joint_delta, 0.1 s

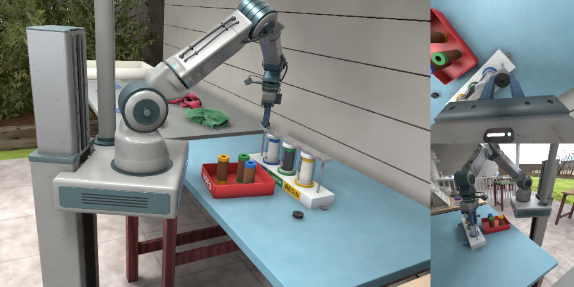R joints -20 48 44 87 -36 60 -95, 445 429 176, -1 0 -100, 20 98 0, 31. Torso joints 545. Base. Camera 240 -913 557, 1 94 -34, 100 1 7

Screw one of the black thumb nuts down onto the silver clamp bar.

R486491475500522490596496
